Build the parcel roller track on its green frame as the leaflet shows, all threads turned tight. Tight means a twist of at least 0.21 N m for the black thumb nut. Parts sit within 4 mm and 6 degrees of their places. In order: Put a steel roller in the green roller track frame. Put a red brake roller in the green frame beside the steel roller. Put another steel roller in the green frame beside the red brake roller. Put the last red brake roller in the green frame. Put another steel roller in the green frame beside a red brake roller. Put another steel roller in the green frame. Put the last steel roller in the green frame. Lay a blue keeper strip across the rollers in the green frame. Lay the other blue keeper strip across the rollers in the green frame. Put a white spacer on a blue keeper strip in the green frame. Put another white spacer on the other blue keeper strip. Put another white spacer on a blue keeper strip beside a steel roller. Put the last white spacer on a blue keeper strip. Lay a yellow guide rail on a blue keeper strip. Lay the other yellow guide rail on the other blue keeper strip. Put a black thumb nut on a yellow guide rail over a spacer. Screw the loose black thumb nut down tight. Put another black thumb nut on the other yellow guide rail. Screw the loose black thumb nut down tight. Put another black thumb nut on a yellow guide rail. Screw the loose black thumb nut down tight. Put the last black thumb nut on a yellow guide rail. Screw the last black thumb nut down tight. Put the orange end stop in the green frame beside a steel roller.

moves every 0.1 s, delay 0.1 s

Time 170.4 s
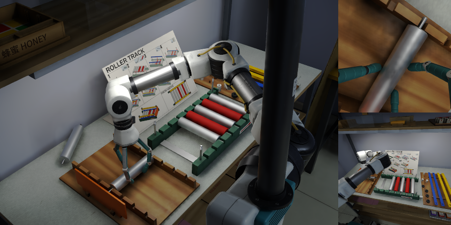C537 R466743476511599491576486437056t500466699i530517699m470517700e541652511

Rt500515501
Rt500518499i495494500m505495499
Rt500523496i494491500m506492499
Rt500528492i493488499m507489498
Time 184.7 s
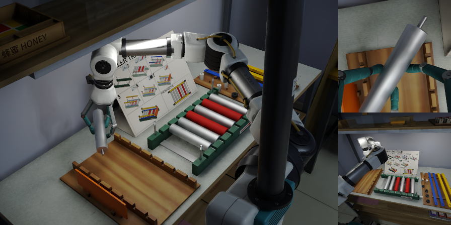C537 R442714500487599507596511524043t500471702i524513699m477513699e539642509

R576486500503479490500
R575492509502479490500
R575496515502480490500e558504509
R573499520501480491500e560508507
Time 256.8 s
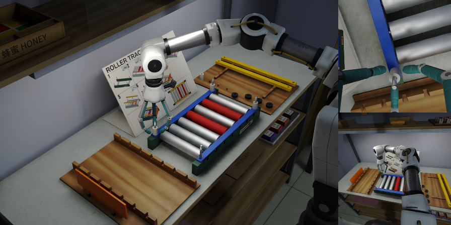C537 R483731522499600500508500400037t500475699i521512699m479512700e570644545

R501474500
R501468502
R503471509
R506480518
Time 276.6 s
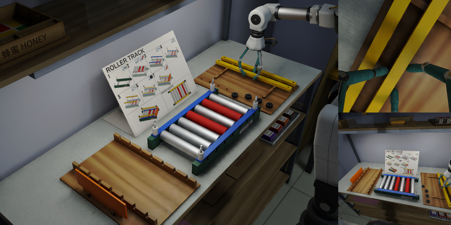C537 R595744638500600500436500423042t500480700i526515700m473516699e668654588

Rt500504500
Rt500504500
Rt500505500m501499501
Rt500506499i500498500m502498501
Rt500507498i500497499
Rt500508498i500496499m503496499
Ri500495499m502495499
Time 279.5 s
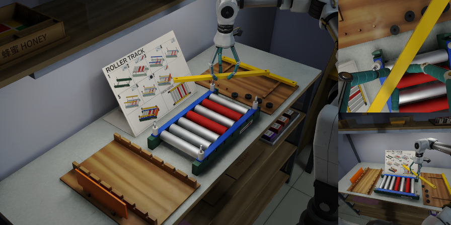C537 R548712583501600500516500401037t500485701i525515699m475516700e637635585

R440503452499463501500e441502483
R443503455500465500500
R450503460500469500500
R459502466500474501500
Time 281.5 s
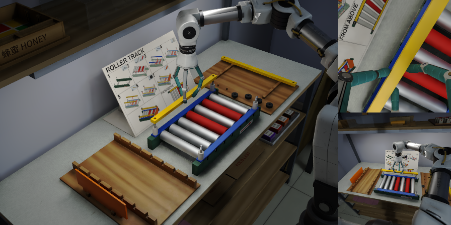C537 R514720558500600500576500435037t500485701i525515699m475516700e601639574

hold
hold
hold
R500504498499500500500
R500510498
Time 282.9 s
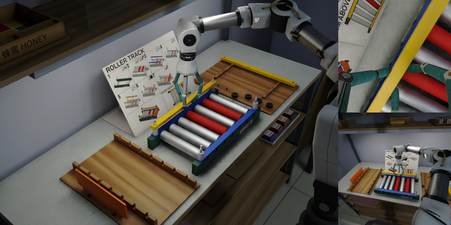C537 R514727558499600499576500435037t500485701i525515699m475516700e601643575

Rt500498499i505503500m495503500
hold
Rt500498499i505503500m495503500
Rt500497499
Rt500496500i501500500m499500500
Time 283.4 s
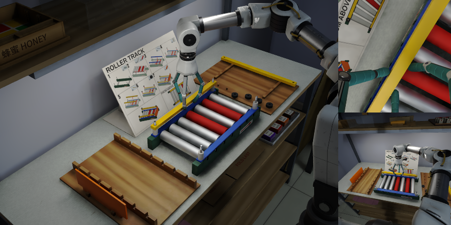C537 R513726558499600499576500435045t500483700i530518699m470518700e601643575

Rt500496500m500499500
Rt500497500
Rt500499500
hold
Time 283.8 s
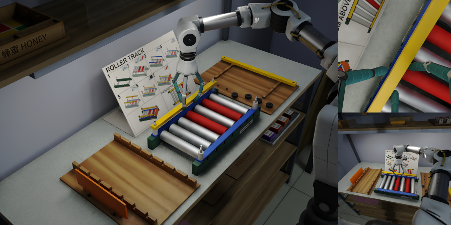C537 R513726558499600499576500435050t500477700i531518699m469518700e601643575

hold
R500489499
R501478500
R505464504500503500500
R512458510500506500500
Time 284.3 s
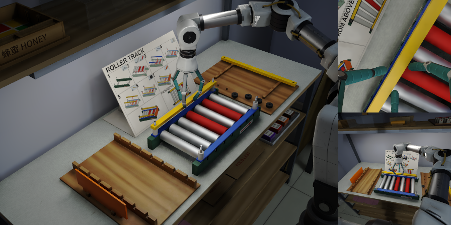C537 R513722558499600499576500435050t500478700i531518699m469518700e602642575

R522463521500511499500
R532474531500515499500e534487513
R540489540500520499500
R545499545500523500500
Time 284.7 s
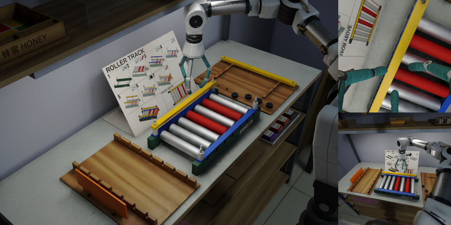C537 R521711566499600499566500425050t500478700i531518699m469518700e609637577

R549506549500525500500
R551508552500526499500
R553509554500527499500
R553508554500527499500e550507512
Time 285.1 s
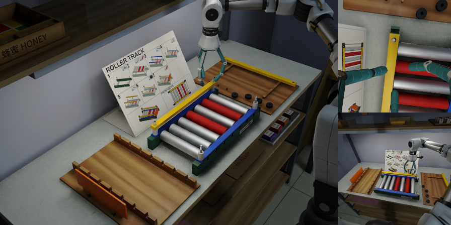C537 R538713583499600499542499409050t500478700i531518699m469518700e626637584

R553509554500527499500
R553508554501527499500
R553509554501527499500
R553508554501527499500
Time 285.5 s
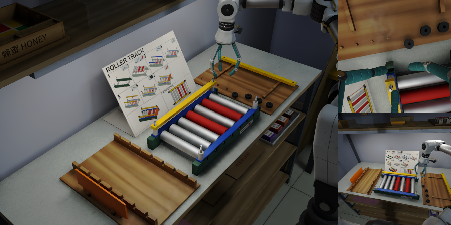C537 R556717602499600499512499401050t500478700i531518699m469518700e643640587

R553508554500527500500
R553508554500527500500e536512501
R553509554501527500500e530509500
R553508554501527499500
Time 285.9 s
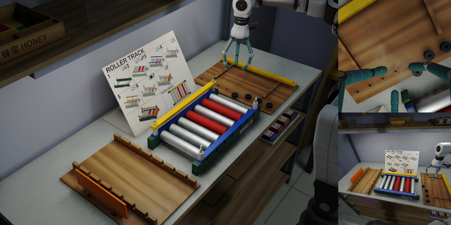C537 R574720620499600499480499402050t500478700i531518699m469518700e657644588

R551508553501527499500
R549508550501525499500
R544510544501523500500
R538512537501519500500
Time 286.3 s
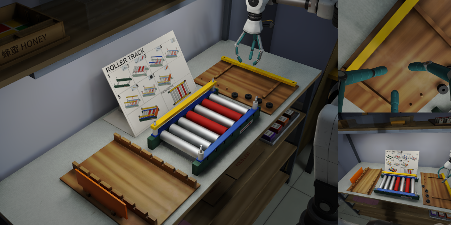C537 R591723638500600499451499413050t500478700i531518699m469518700e665647588

R529519528501515500500
R521527520500510499500
R512529511500506499500
R506525505
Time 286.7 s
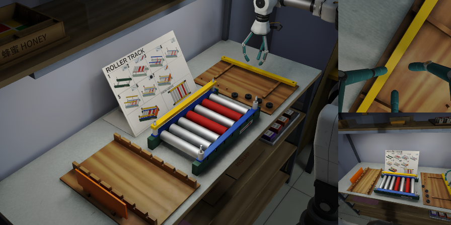C537 R601731648500600499437499422050t500478700i531518699m469518700e668651588

R502515500501501500500
hold
hold
hold
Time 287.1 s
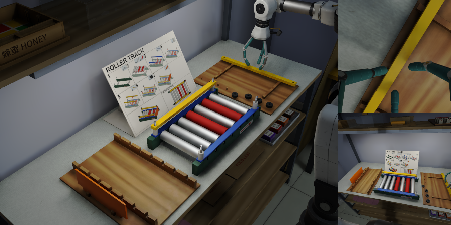C537 R602736649500600500436500423050t500478700i531518699m469518700e668653588

hold
hold
R500498498
hold
R499498498
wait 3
R500506499
R500514499
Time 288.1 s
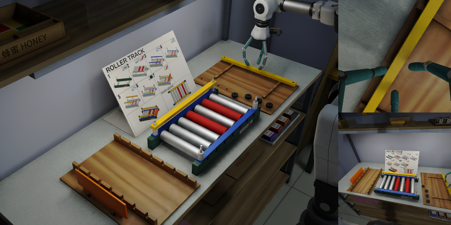C537 R602736649500600500436500423050t500478700i531518699m469518700e668653588

R500519499
R500518499
R500511499
hold
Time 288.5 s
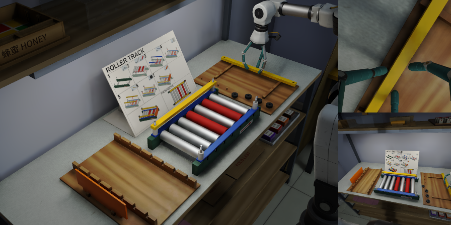C537 R602743649500600500436500423050t500478700i531518699m469518700e667655588

hold
R500499498
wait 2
R501490498
R501482498e498493500
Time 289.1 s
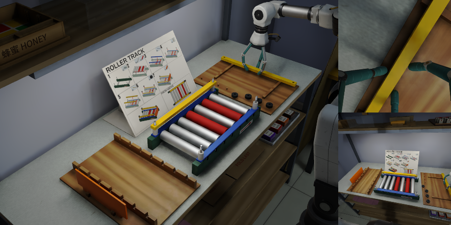C537 R602744649500600500436500423050t500478700i531518699m469518700e667656588

R500476498
R500478498
R500485498
hold
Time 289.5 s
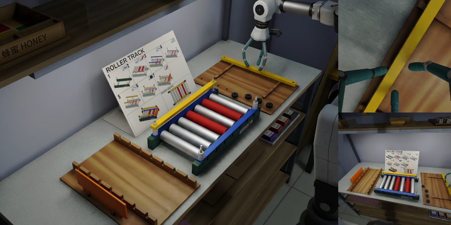C537 R602737649500600500436500423050t500478700i531518699m469518700e668653588

hold
hold
hold
R503506496
R505514495
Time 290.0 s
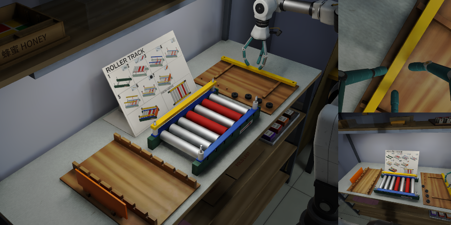C537 R602736649500600500436500423050t500478700i531518699m469518700e668652588

R505520495
R503519496
R501513497
hold
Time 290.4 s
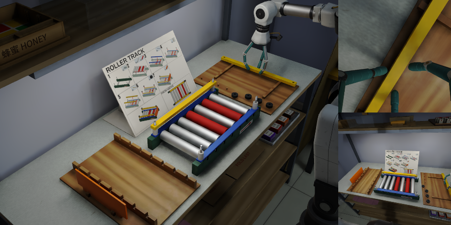C537 R603743648500600500436500423050t500478700i531518699m469518700e669654588

hold
hold
Rt500502501i496498500m505497499
hold
Rt500503501i496498501m504497500
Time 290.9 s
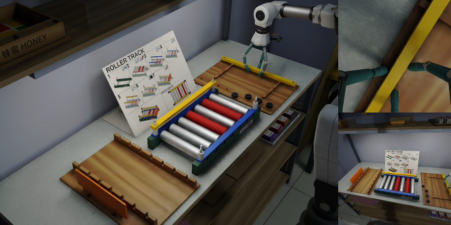C537 R603744648500600500436500423045t500479701i529517699m472516699e669655588

Rt500505499i497498500
Rt500505499m501499500
Rt500505499
Ri499499500m501499500
Rt500504500i498498500m502498500
Rt500504500i497497500
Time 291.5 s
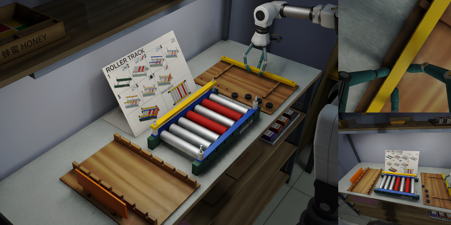C537 R603744648500600500436500423038t500483701i526515700m475515700e669655588

Rt500505500i497496500m503496500
Rt500507498i497495499m503496499
Rt500508498m503495499
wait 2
R501488498
R501476498
R500458498
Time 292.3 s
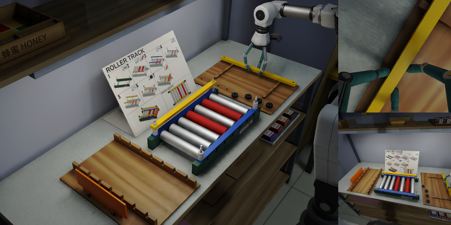C537 R603743648500600500436500423037t500484701i525515700m475515700e669655588

R499445495
R495439487500497500500
R492440477500493499500e503482496
R487451463500487499500e505484496
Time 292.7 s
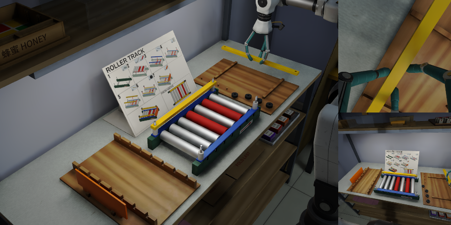C537 R602726646499600500437500422037t500484701i525515700m475515700e671651587

R482464451500483499500e507488496
R478478440500479500500e510493496
R476487433500476500500e508496497
R474492428500475500500e505497498
